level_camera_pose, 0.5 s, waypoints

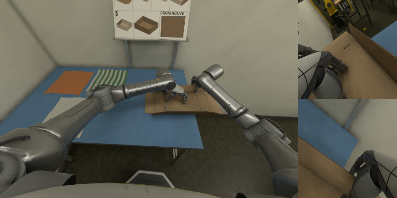R 327 573 576, 0 100 -7, 1 7 100, 27, tips 15 21 122, 17 81 123, 6 47 80, -11 43 72. L 183 594 474, -4 100 1, -100 -4 0, 104, tips 9 10 133, 25 -113 135, 6 -113 135, -11 -113 132. Base. Head 5 50. Camera 1415, 0 77 64, 100 0 0
R582643394500600493501507600027t500500500i500500500m500500500r500500500 L546648369496600501400496500104t500500500i500500500m500500500r500500500 B500500500 E500500

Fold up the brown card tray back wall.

R593645396500600493501507600026i500499500r500500499 L546650369493600500400493499104m500498501
